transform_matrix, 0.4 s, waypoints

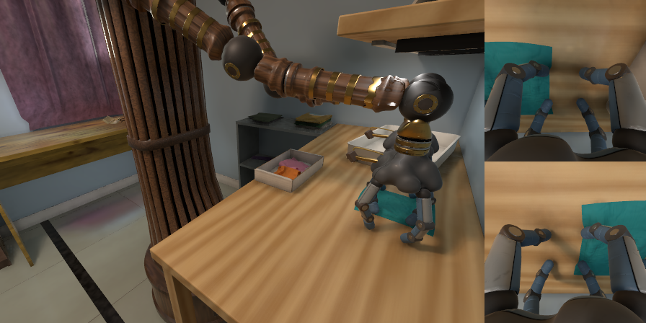R 794 16 820, 0 -1 -100, 68 74 -1, 85, tips 0 -50 179, 54 0 180, 0 55 180, -51 0 179. L 779 238 820, 0 1 -100, -75 66 1, 85, tips 0 50 179, 55 1 180, 0 -54 180, -50 0 179. Base. Camera 826 -540 1178, -62 68 -40, 75 66 -4
right matrix: -0.738 0.675 -0.004 0.794 0.675 0.738 -0.010 0.016 -0.004 -0.010 -1.000 0.820; gripper: 0.085; thumb: 0.000 -0.050 0.179; index: 0.054 0.000 0.180; middle: 0.000 0.055 0.180; ring: -0.051 0.000 0.179
left matrix: -0.663 -0.748 -0.001 0.779 -0.748 0.663 0.014 0.238 -0.010 0.010 -1.000 0.820; gripper: 0.085; thumb: 0.000 0.050 0.179; index: 0.055 0.001 0.180; middle: 0.000 -0.054 0.180; ring: -0.050 0.000 0.179
base: 0.000 0.000 0.000

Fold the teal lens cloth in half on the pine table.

right matrix: -0.732 0.681 -0.005 0.793 0.681 0.732 -0.023 0.017 -0.012 -0.021 -1.000 0.824; gripper: 0.086; thumb: 0.000 -0.051 0.179; index: 0.051 0.000 0.179; middle: -0.001 0.053 0.179; ring: -0.052 0.000 0.179
left matrix: -0.677 -0.736 -0.002 0.782 -0.736 0.677 0.018 0.236 -0.012 0.014 -1.000 0.824; gripper: 0.083; thumb: 0.000 0.051 0.179; index: 0.052 0.000 0.179; middle: 0.000 -0.051 0.179; ring: -0.051 0.000 0.179
